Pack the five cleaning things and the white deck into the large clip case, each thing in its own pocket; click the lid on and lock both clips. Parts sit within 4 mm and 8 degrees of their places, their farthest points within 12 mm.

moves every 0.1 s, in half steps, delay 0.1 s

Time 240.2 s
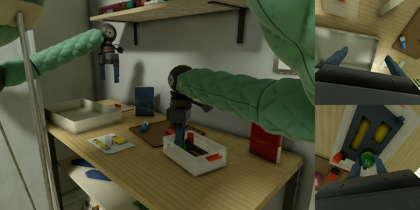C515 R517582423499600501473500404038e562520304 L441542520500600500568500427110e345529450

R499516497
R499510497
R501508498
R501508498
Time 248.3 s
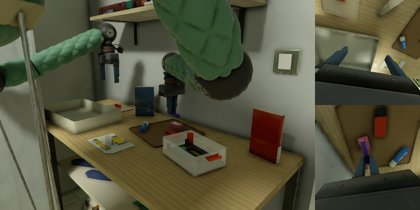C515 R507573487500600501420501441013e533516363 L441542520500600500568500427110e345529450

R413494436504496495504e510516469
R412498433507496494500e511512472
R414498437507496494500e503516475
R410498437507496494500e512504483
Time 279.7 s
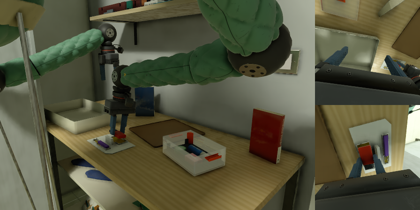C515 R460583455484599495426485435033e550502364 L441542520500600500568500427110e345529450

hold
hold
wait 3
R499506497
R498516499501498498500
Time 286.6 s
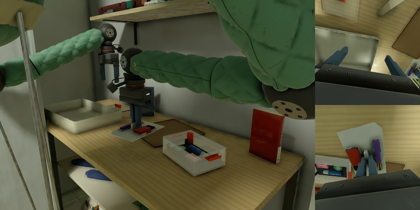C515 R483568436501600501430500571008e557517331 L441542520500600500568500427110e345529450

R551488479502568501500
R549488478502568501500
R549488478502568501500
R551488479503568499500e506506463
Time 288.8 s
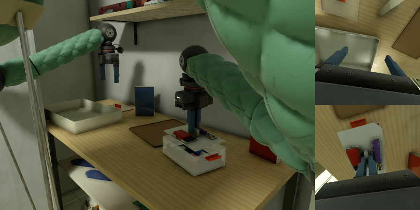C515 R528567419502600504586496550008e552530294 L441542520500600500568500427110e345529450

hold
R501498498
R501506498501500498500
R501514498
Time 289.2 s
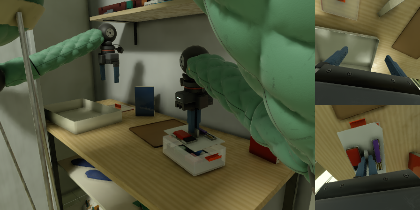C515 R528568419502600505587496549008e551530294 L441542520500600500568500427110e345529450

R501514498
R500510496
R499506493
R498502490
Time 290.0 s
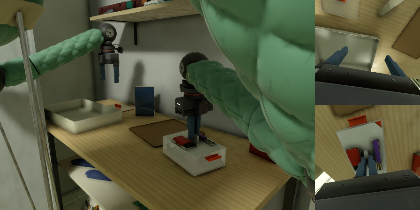C515 R528572419501600502587498550008e550531294 L441542520500600500568500427110e345529450

R501512498
R501516498
R499520497
R498522499
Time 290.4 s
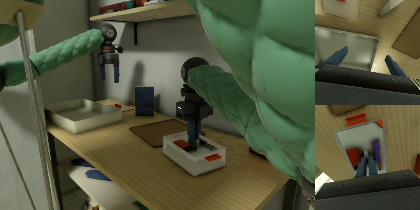C515 R528577419500600500587500550008e549532294 L441542520500600500568500427110e345529450

R498514499
hold
R501498498
hold
R499498497500500500510
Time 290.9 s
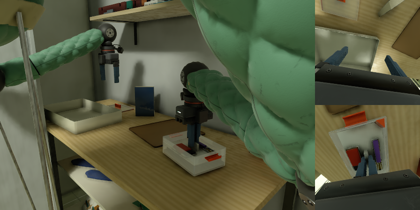C515 R528579419500600500587500549008e549532294 L441542520500600500568500427110e345529450

R499498497500498500507
hold
hold
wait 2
R501476498 L500508515500496500460e498486519
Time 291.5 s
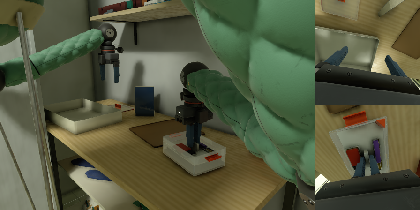C515 R528579419500600500586500550015e549532295 L441542520500600500568500427110e345529450

R505454494 L499520532500488500460e488470536
R518442480e527480493 L496528548500468500460e486460546
R499498497e499500506 L499496497500500500460
L501500498500500500460
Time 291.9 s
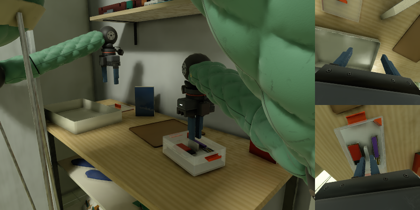C515 R530570417501600500587499550015e551530294 L442544524500600500571500430063e343526453

L501500498500500500470
L499496497
hold
hold
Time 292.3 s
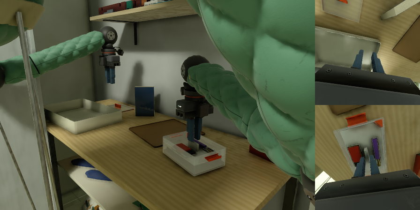C515 R528574418500600500586500550015e550531295 L442545524500600500571500430025e343526453

hold
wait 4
R510480487 L515512491509498491500e489496500
R523464473 L528530486516494483500e475498488
R496500500 L498494499501500498500
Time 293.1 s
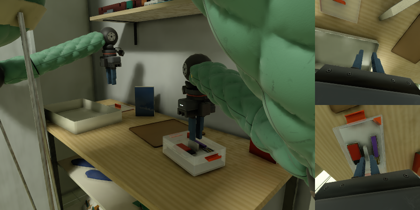C515 R531571416500600500587500550015e552530292 L443545523502600501571500430025e342526453

L502498496
L501500498500500500500
hold
hold
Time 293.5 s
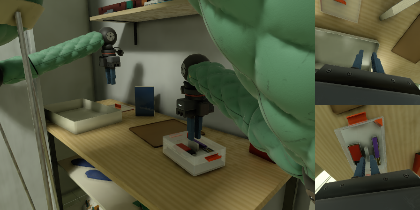C515 R528573418500600500586500550015e550531294 L443546523502600501571499430025e342526453

hold
hold
hold
hold
hold
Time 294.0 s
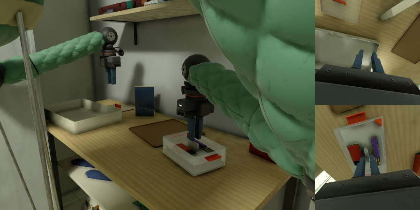C515 R528573418500600500586500550015e550531294 L443546523502600501571499430025e343526453

hold
L498496499
L498494504500502500500
L500494511503504499500e515502505
L499492522504506500500e523506504
L499498526503508499500e527508503
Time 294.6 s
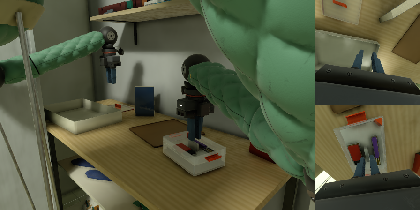C515 R528573418500600500586500550015e550531294 L443545526502600502569500428025e344527453

L500496533505512498500e529508504
L500492539507514499500e533510504
L497492545507516499500e538510504
L495494550507520499500e540512505
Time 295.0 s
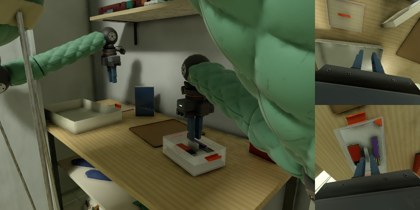C515 R528573418500600500586500550015e550531294 L442545537504600506560502420025e349529453

L492496556509522500500e544512505
L490496557509522500500e548512504
L488498560508524501500e551510503
L486502560508528501500e555510505
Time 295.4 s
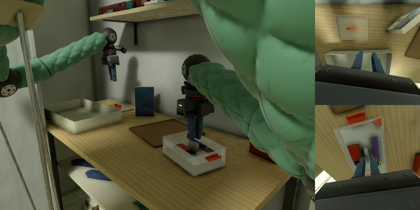C515 R528573418500600500586500550015e550531294 L440545550506599511544507411025e358531453

L484506559509530504500e557510504
L484508554508530506500e559508505
L485512552506530505500e564508505
L484516550504532506500e564506505
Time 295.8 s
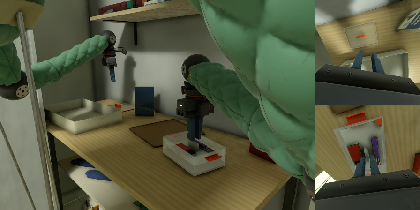C515 R528573418500600500586500550015e550531294 L437548562506599514525512404025e370534453

L485520544503534508500e564504505
L484522539503534508500e565502503
L487528534501536507500e567502502
L492532527501536507500e566500504
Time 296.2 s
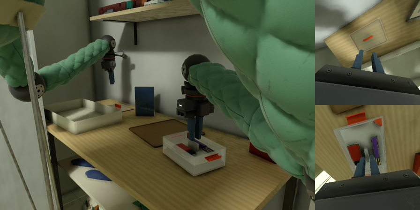C515 R528573418500600500586500550015e550531294 L434554571504599513498513401025e383535452

L494534524499538508500e564496505
L497534516499538508500e562494504
L501536512497536507500e562494504
L502538505495534506500e557494504
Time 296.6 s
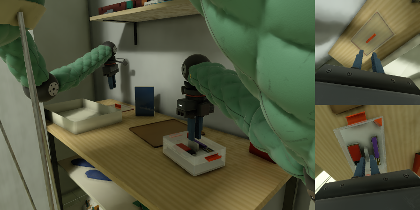C515 R528573418500600500586500550015e550531294 L433564576502600509467509406025e395535452

L505536502496534505500e555492505
L509534500496534505500e551490503
L511530496496532505500e548488504
L512530492496530505500e546488505
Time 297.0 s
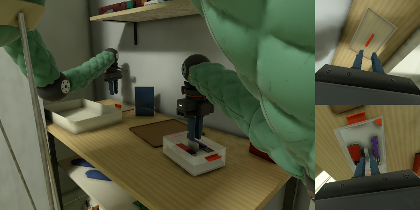C515 R528573418500600500586500550015e550531294 L435571576501600505446505416025e405534451

L512526492495526502500e541488507
L512522492495524502500e533488509
L512520492497520501500e530488507
L510514493497516501500e525488507
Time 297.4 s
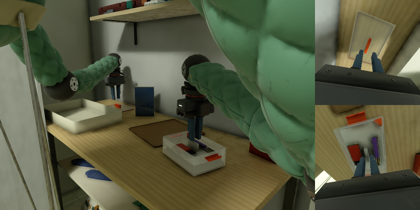C515 R528573418500600500586500550015e550531294 L438577575500600501432501427025e412533450

L507508494497512501500e520490509
L505504494499508502500e514492508
L504500495500504500500e509492509
hold
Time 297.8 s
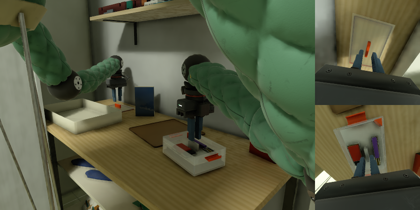C515 R528573418500600500586500550015e550531294 L439579575500600500427500432025e415533450

L499496497
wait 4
L500492496
hold
L502494496
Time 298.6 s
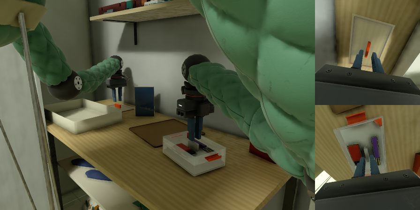C515 R528573418500600500586500550015e550531294 L439579574500600500427500431025e415533450

hold
hold
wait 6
L499518497
L499538497
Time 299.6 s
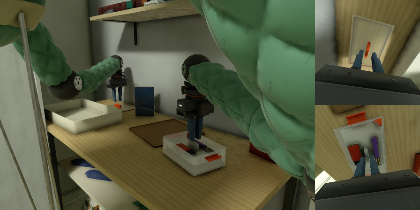C515 R528573418500600500586500550015e550531294 L439581574500600500427500431025e414533450

L500540496
L501528498
L501514498
L499500497
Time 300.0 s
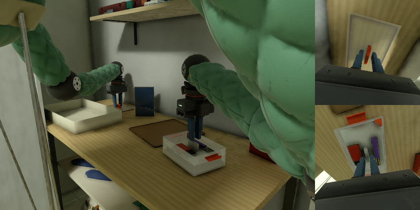C515 R528573418500600500586500550015e550531294 L439588574500600500427500431025e414533450

hold
L500496496502500501475
L501494498
hold
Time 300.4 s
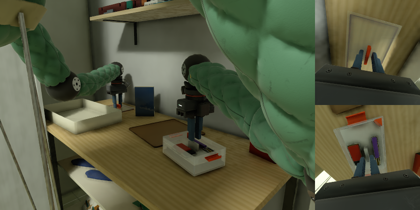C515 R528573418500600500586500550015e550531294 L439588574500600500427500431010e413534449

hold
hold
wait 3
Le495492515
Le469492521
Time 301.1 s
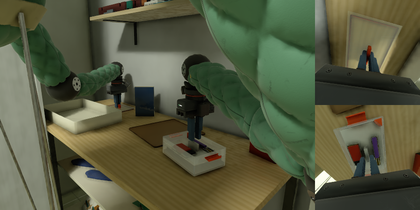C515 R528573418500600500586500550015e550531294 L439588574500600500427500431008e413534450

Le446494526
Le440492530
Le442488531
Le444484532
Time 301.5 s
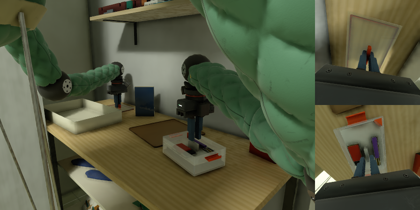C515 R528573418500600500586500550015e550531294 L439588574499600501427500432008e399534453

Le445482534
Le447478535
Le450474537
Le452472538
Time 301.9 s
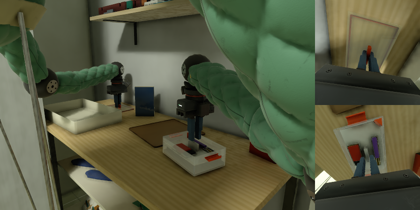C515 R528573418500600500586500550015e550531294 L439588574499600501427500432008e386531459

Le456468539
Le460466539
Le462462540
Le464462541
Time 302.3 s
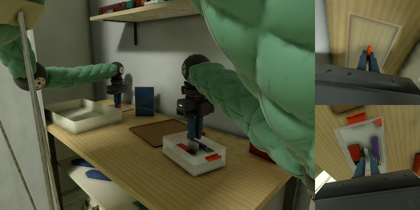C515 R528573418500600500586500550015e550531294 L439588574499600501427500432008e374524465

Le468458541
Le475458541
L498496499
hold
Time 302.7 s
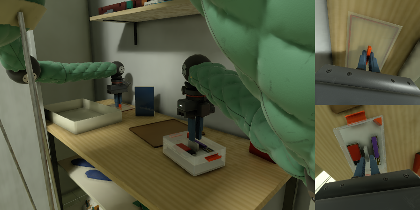C515 R529573418500600500587500550015e550531294 L440588574500600501427500432008e369521469

hold
hold
hold
hold
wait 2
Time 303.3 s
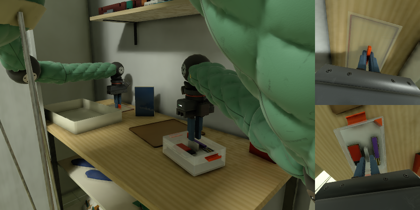C515 R528573418500600500586500550015e550531294 L440588574500600500427500432008e369521469

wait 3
Le527506499
Le543518487
Le556526479
Le560526479
